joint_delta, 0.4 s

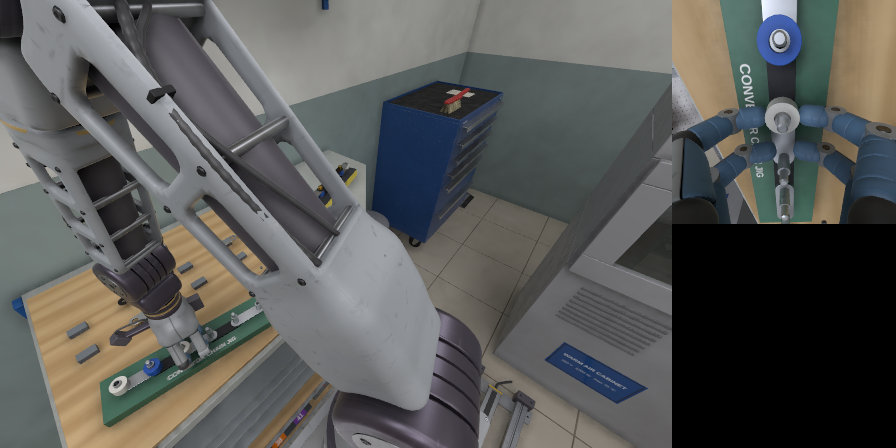R joints -18 32 131 -1 16 29, 646 125 40, 1 0 -100, 98 -18 1, 25, tips 18 -22 131, 18 20 132, -18 16 130, -18 -15 130. Torso joints 464. Base. Camera 242 127 604, 51 -57 -65, -74 -67 0

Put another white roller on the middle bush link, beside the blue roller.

R500495500499505501504t500498500i500502500m500502500r500498500
